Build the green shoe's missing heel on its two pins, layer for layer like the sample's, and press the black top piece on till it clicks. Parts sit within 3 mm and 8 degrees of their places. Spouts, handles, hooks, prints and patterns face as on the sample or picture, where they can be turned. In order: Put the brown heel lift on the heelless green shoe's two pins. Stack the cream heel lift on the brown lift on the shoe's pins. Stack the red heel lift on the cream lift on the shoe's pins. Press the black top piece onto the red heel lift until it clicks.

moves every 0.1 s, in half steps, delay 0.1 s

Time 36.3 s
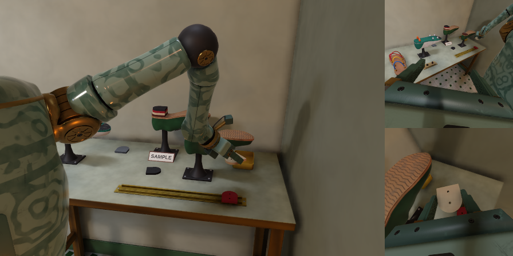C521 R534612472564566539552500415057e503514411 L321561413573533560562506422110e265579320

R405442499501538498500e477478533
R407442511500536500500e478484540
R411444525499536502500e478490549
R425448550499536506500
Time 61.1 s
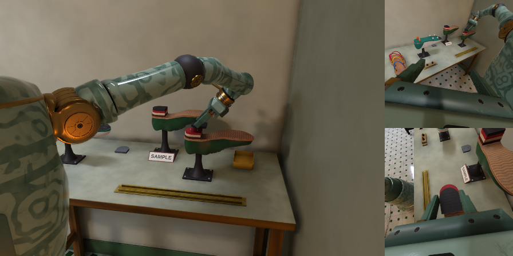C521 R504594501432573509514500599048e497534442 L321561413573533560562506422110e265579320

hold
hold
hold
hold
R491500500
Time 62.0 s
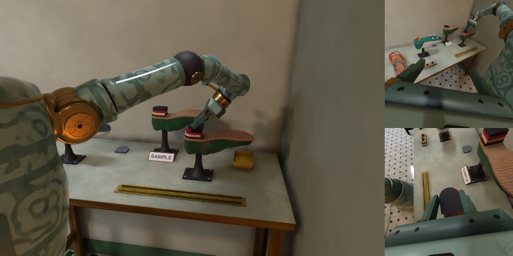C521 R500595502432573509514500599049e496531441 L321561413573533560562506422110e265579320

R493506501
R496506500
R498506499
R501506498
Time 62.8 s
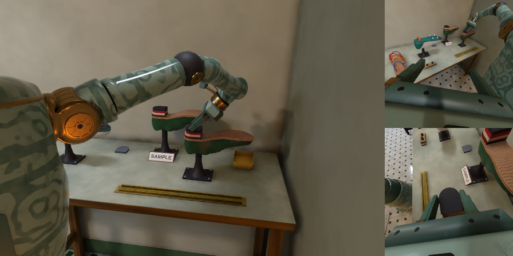C521 R499598502432573510514500599051e497531441 L321561413573533560562506422110e265579320

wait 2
R496512498
R496514500
R494518499
R493524501
R491526500498500499500
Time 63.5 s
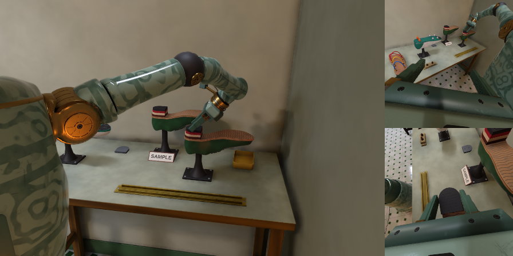C521 R499598502432573510514499599051e497532441 L321561413573533560562506422110e265579320

R491528500
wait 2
R491532500
R489536499
R488538501
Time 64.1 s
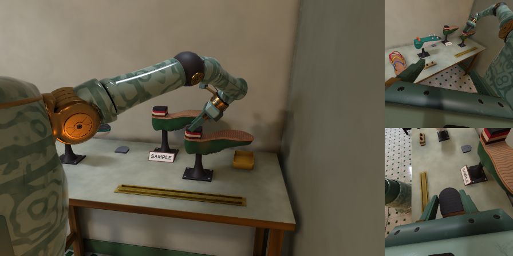C521 R499598502432573511515499599051e497532441 L321561413573533560562506422110e265579320

hold
hold
R487538500
hold
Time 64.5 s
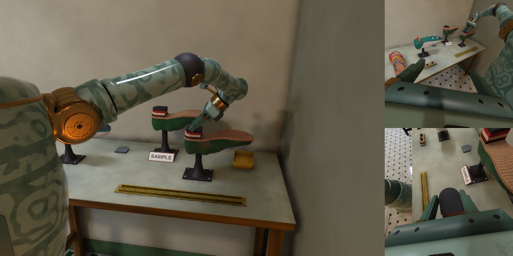C521 R499598502432573510515500599051e497532441 L321561413573533560562506422110e265579320

hold
R491528500
R494516499
R496508498
R497500496
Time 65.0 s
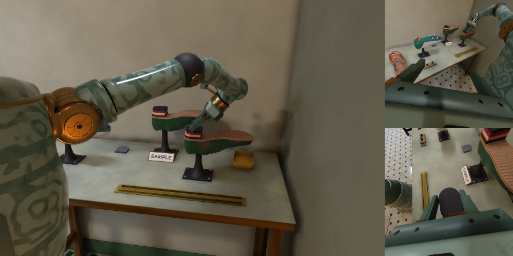C521 R499598502432573510515501599051e497532441 L321561413573533560562506422110e265580320

R499496497
hold
R499494497
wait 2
R499494497501498498529
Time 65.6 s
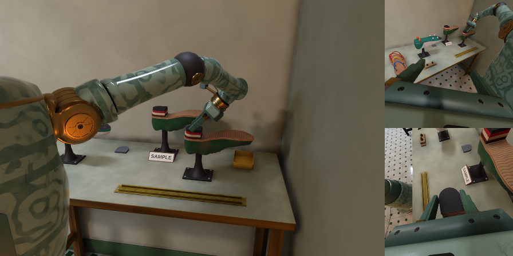C521 R499598502432573510515501599051e497531441 L321561414573533560562506422110e265579320

hold
hold
hold
R500496500
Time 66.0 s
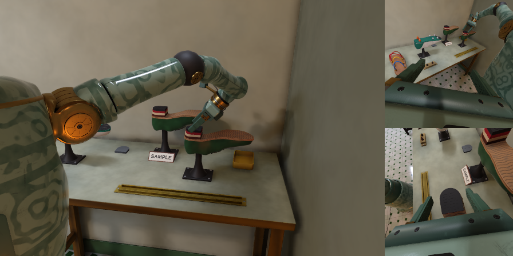C521 R499598502432573510514500599080e497531441 L321561413573533560562506422110e265579320

R499484497
R497470494e495476502
R495456488
R486448476
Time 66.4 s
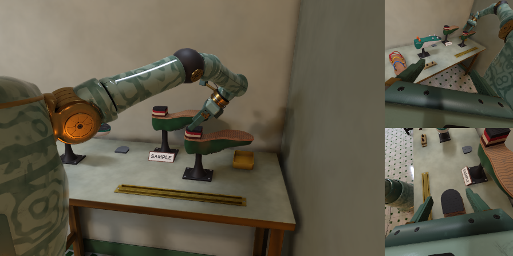C521 R499594501433573509514500599080e496528440 L321561413573533560562506422110e265579320

R474448456
R463456442
R458466431499500502500
R459478432e502448426
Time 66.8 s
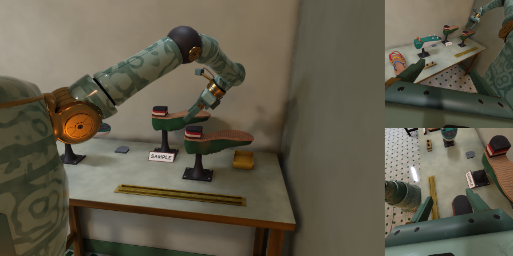C521 R494584493433573510514500599080e494513432 L321561413573533560562506422110e265579320

R465488442499500502500e510470426
R473494453e506480447
R480498466
R487498482
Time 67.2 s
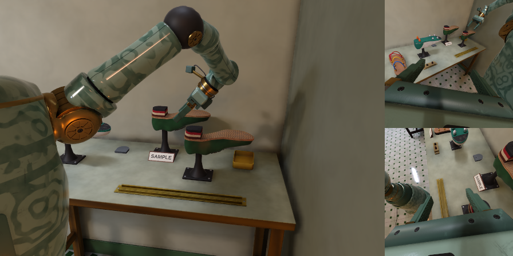C521 R486580481432573510514500599080e495505418 L321561413573533560562506422110e265579320

R495498493
hold
hold
hold
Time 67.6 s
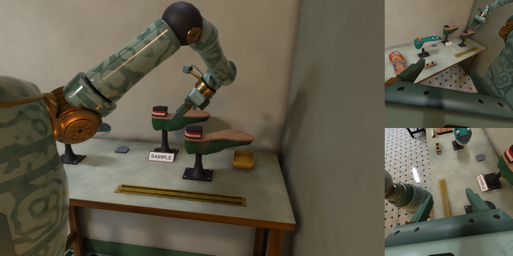C521 R485580478432573509514500599080e494503416 L321561413573533560562506422110e265579320

hold
hold
hold
hold
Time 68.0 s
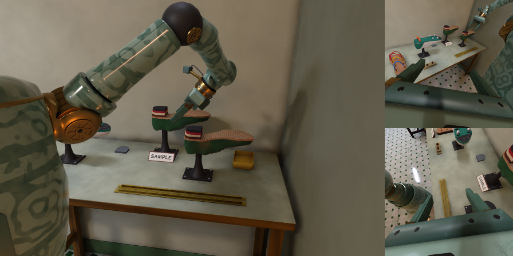C521 R485580478432573509514500599080e494503416 L321561413573533560562506422110e265579320

hold
hold
hold
hold
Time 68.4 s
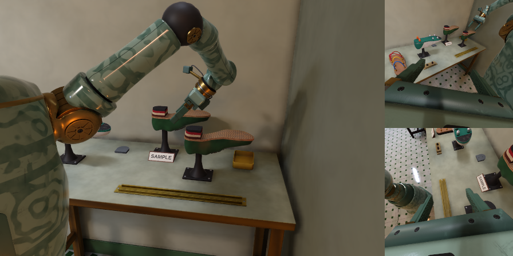C521 R485580478432573509514500599080e494503416 L321561413573533560562506422110e265579320

done
